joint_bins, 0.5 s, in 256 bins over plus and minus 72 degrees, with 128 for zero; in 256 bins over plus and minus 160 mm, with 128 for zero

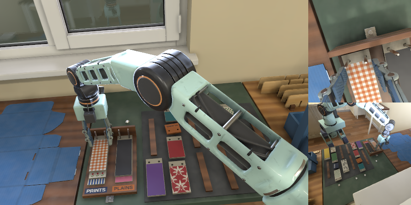R joints -24 63 -3 52 3 65 41, 645 260 52, 0 0 -100, -34 -94 0, 55. Torso joints 302. Camera -15 299 703, 73 -28 -62, -40 -91 -5

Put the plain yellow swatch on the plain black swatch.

128 127 128 129 128 127 128 126 128
